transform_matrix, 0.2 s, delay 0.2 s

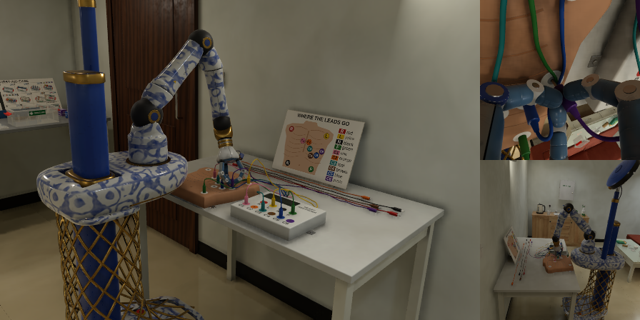R 340 -153 66, -18 -44 -88, -34 -81 48, 6, tips 0 -6 128, 12 5 133, -12 5 133. Base. Camera -759 -1255 614, 69 67 -28, 70 -71 3
matrix: 0.922 -0.343 -0.178 0.340 -0.386 -0.810 -0.440 -0.153 0.007 0.475 -0.880 0.066; gripper: 0.006; thumb: 0.000 -0.006 0.128; index: 0.012 0.005 0.133; middle: -0.012 0.005 0.133
base: 0.000 0.000 0.000

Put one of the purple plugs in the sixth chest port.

matrix: 0.922 -0.353 -0.160 0.341 -0.387 -0.830 -0.402 -0.150 0.009 0.433 -0.901 0.059; gripper: 0.000; thumb: 0.000 -0.003 0.127; index: -0.002 -0.001 0.122; middle: 0.002 -0.002 0.123
